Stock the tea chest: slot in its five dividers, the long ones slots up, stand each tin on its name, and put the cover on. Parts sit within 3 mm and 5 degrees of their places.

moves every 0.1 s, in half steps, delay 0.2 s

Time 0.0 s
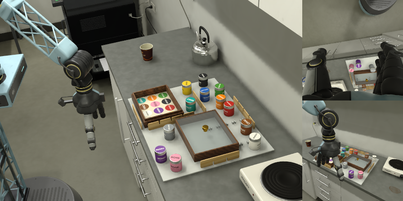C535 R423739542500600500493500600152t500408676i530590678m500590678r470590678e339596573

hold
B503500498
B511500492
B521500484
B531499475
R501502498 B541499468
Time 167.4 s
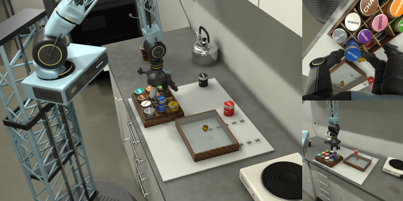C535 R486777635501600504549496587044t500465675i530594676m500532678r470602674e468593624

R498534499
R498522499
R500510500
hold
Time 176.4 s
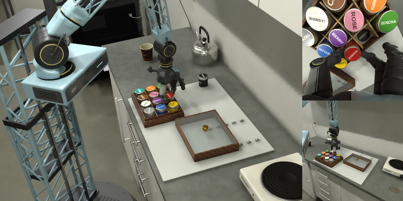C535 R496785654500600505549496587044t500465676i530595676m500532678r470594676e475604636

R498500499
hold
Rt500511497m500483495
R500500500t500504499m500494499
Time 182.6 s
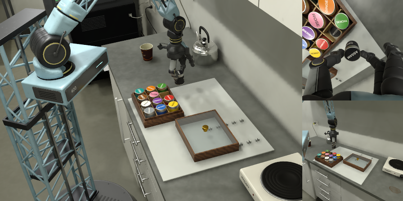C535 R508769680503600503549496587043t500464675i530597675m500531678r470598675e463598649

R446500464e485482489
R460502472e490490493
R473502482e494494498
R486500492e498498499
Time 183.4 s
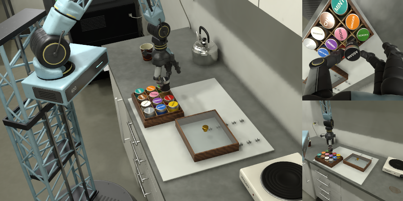C535 R492770669502600503549497587043t500464675i530595676m500531678r470597676e458591646

hold
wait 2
R500512500
R498528499
R498546499
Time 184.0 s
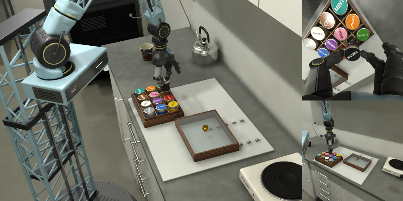C535 R492770669502600502549497587043t500464675i530595676m500531678r470597676e458592646

R500556500
R501554498
R501546498
R498534499
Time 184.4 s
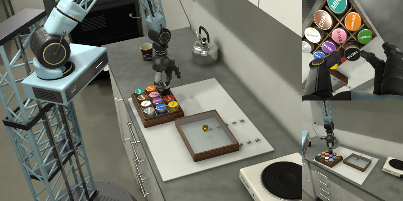C535 R492779669502600502549497587043t500464675i530595676m500531678r470597676e464598649

R498522499
R501510498
hold
hold
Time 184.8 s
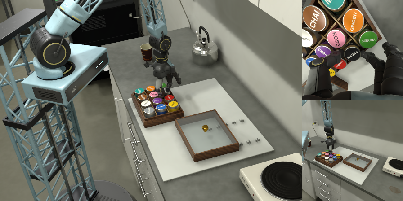C535 R492787669502600502549497587043t500464675i530595676m500531678r470597676e469605652

hold
R498500499t500511497m500483495
R500502500t500504499m500494499
Rt500499500m500501500
R500500500
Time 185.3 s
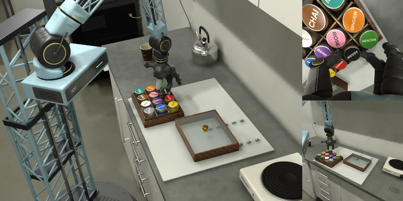C535 R492787669502600502549497587044t500464675i530595676m500531678r470597676e469605652

Rt500499500
R498496499t500499500m500500499
R500488500t500497500m500502500
R501476498t500494500i500510495m500506500r500509495
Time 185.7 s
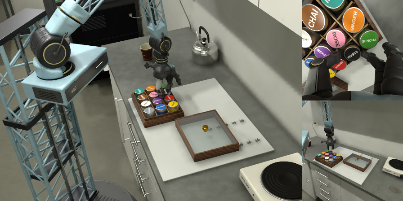C535 R492787669502600502549497587047t500463676i530595676m500534678r470597676e469606652

R505464489500502500500i500517491r500516490
R512456477500504500500t500497500i500517490r500520487
R528466451500512500500t500500501i500516489r500516489
R542480429499522502500t500501500i500514489r500512491
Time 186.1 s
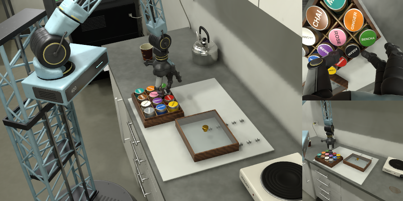C535 R492783668502600502549497587056t500458676i530603672m500538678r470605672e467602650

R551492413501528503500r500507494
R554496410502528501500i500507495
R553500407500528500500r500503498
R553500407500528500500i500502499
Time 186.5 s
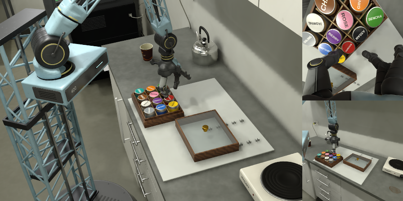C535 R500778654502600502561497579058t500458676i530621660m500539678r470622659e469598637

R553500407500528500500
R554500406500528500500
R553500407500528500500r500501499
R552500409500528500500e514510452
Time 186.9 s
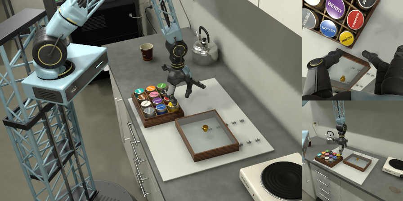C535 R511778634502600502576497565057t500459676i530625657m500539678r470624658e474599622

R553500407498530499500e513512455
R553500407498528499500e515512450
R550500415501526498500e514514452
R543502425501524498500e513514460
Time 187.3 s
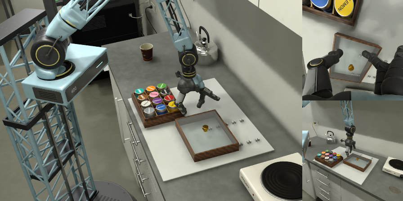C535 R522778614502600502588497547057t500459676i530625657m500539678r470623658e478601610

R534504441498518499500
R526504455498514499500
R516506472
R509504484500504500500
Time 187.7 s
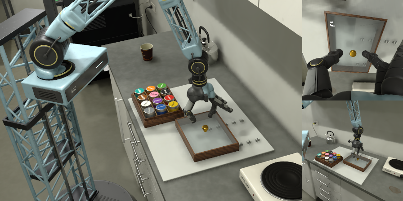C535 R532778597503600501595497531057t500459676i530625657m500539678r470623658e481604601

R502502494500502500500
hold
hold
R500500500
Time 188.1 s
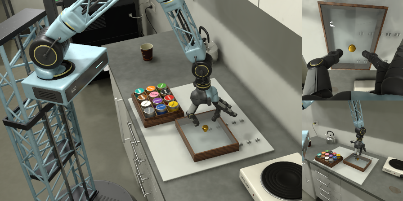C535 R534779593503600501596497527057t500459676i530625657m500539678r470623658e482606599

hold
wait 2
R500516500499502497500t500503500m500497500
R500532500499504497500t500505500m500495500
R500538500
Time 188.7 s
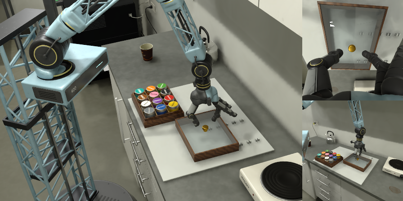C535 R534779593503600501596497527057t500459676i530625657m500539678r470623658e482606599

R501534498t500505500m500495500
R501524498t500505500m500495500
R500514500t500505500
R497506501t500505500m500496500
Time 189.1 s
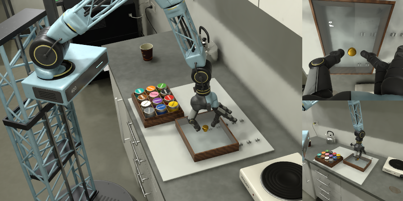C535 R534786593504600501597496525048t500463676i530625657m500534678r470623658e486611599

R498502499t500505500m500496500
R500500500t500505500m500496500
Rt500504500m500496500
Rt500504500m500496500
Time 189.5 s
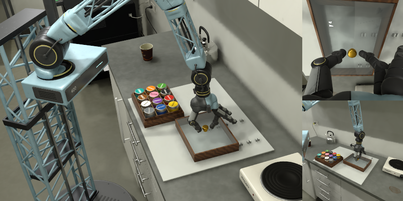C535 R534788593504600500597496525036t500469676i530625657m500529678r470623658e487613599

Rt500504500m500496500
Rt500501500m500496500
Rt500499500m500496500
R500500500m500496500
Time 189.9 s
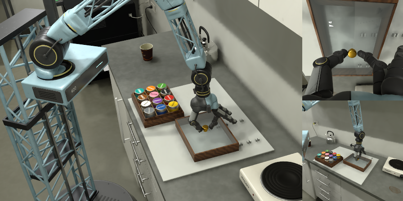C535 R534788593504600501597496525028t500473676i530625657m500524678r470623658e487613599

Rm500496500
Rm500501500
Rt500510497i500498502m500487495r500499500
Rt500519493i500495505m500473488r500496503
Rt500526489i500492507m500464481r500493506
Rt500524490i500492507r500493505
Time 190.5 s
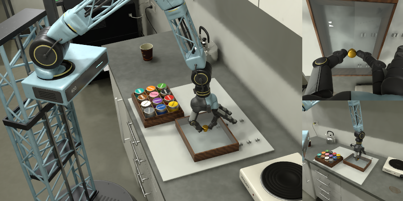C535 R534788593504600501597496525024t500473676i530625657m500521678r470622659e487613599

R500498500i500492506m500465482r500495504
R500490500i500492506r500495503
R500478500i500493505r500494504
R500458500i500493505
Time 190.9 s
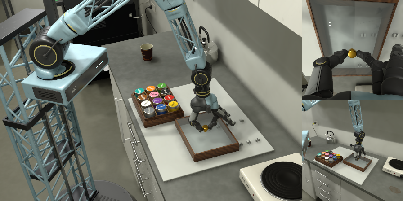C535 R534788593504600501597496525021t500475675i530615665m500519677r470612667e487613599

R498444499i500496503r500494504
R497428503
R490422509i500500499r500497501
R472430529
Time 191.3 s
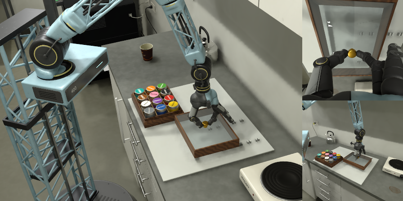C535 R534781593504600501597496525020t500475675i530608671m500519677r470606671e483607599

R455448550
R443470562502498501500r500496502
R438484567r500494503
R438494567
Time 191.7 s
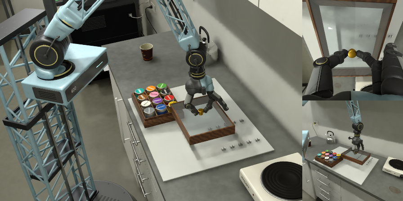C535 R529767599505600501597495525020t500475675i530603674m500519677r470603673e473595604

R438496569500500500500
R437498571503500499500r500497501
R436498568
R437496566
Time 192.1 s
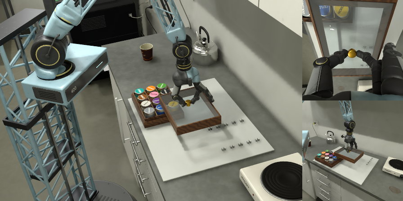C535 R516766614505600501596495526020t500475675i530602674m500519677r470597675e467590613

R437496571502498501500
R437498571
R436498568
R436496568502500501500
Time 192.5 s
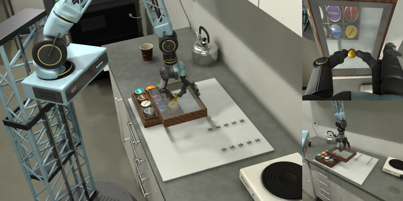C535 R504766627506600503596494526020t500475675i530602674m500519677r470595676e462587621

R438496569
R443498562503498499500
R448500554
R458500543
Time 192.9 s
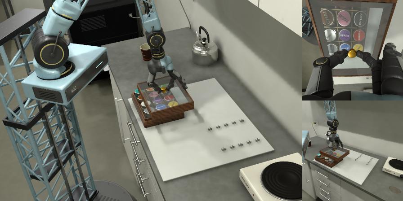C535 R489765645506600504596493526020t500475675i530602674m500519677r470595676e456585633

R469500532
R481500520
R489500510
R496500505
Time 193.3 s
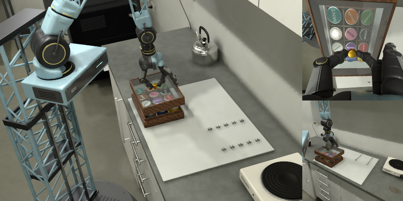C535 R480766655507600504596493527020t500475675i530602674m500519677r470595676e452584640

hold
hold
hold
hold
